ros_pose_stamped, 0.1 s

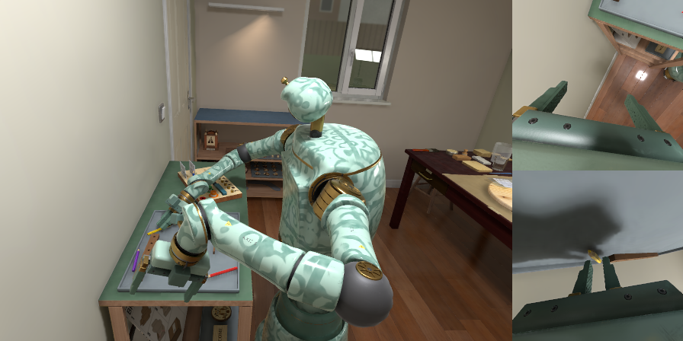R 589 -152 27, 63 53 -57, -64 77 0, 19. L 486 372 220, 42 -9 -90, -90 -16 -41, 105. Base. Camera 367 873 735, -11 -90 -41, -99 10 6
right_pose: {position: {x: 0.5892, y: -0.1525, z: 0.0267}, orientation: {x: -0.302, y: 0.832, z: 0.158, w: 0.437}}
right_gripper: {position: 0.0195}
left_pose: {position: {x: 0.4857, y: 0.3719, z: 0.2203}, orientation: {x: -0.737, y: 0.639, z: -0.193, w: 0.108}}
left_gripper: {position: 0.1053}
base: {forward: 0.0000, left: 0.0000, turn_left: 0.000}

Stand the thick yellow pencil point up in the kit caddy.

right_pose: {position: {x: 0.5895, y: -0.1523, z: 0.0221}, orientation: {x: -0.302, y: 0.832, z: 0.158, w: 0.437}}
left_pose: {position: {x: 0.4857, y: 0.3721, z: 0.2203}, orientation: {x: -0.737, y: 0.639, z: -0.193, w: 0.108}}
base: {forward: 0.0000, left: -0.0001, turn_left: 0.000}
